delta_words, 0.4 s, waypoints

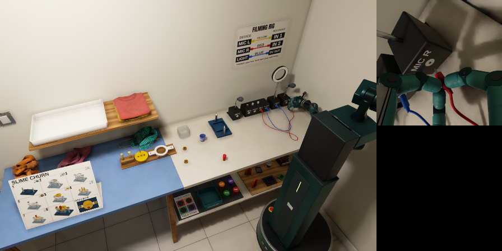R 798 1348 1693, -29 71 65, 38 70 -60, 8, tips 0 -6 135, 15 9 136, -11 6 136. Base. Camera 2196, -2 68 74, 100 2 0

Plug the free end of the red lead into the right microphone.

R left 1 up 1 away 5 ccw 1 close 8t500499500i496497497m503498498 B500500500
